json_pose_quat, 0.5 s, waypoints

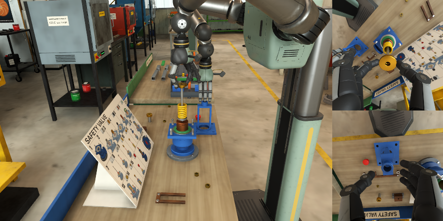R 312 -132 972, 0 0 -100, 17 99 0, 58, tips 0 -39 145, 23 37 147, 0 37 146, -23 37 147. L 454 72 1114, 0 -1 -100, 82 58 0, 36, tips 0 28 144, 23 -78 145, 0 -26 146, -23 -78 145. Base. Camera 586 1058 1434, -6 -91 -40, -100 8 -4
{"right": {"position": [0.312, -0.132, 0.972], "rotation": [0.001, -0.085, -0.996, -0.001], "gripper": 0.058, "thumb": [0.000, -0.039, 0.145], "index": [0.023, 0.037, 0.147], "middle": [0.000, 0.037, 0.146], "ring": [-0.023, 0.037, 0.147]}, "left": {"position": [0.454, 0.072, 1.114], "rotation": [0.001, 0.459, 0.888, -0.003], "gripper": 0.036, "thumb": [0.000, 0.028, 0.144], "index": [0.023, -0.078, 0.145], "middle": [0.000, -0.026, 0.146], "ring": [-0.023, -0.078, 0.145]}, "base": [0.000, 0.000, 0.000]}

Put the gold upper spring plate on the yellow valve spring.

{"right": {"gripper": 0.057, "thumb": [0.000, -0.040, 0.145], "index": [0.023, 0.036, 0.147], "middle": [0.000, 0.037, 0.147]}, "left": {"position": [0.455, 0.073, 1.090], "rotation": [0.000, 0.459, 0.888, -0.003], "gripper": 0.021, "thumb": [0.000, 0.019, 0.142], "middle": [0.000, -0.010, 0.141]}}
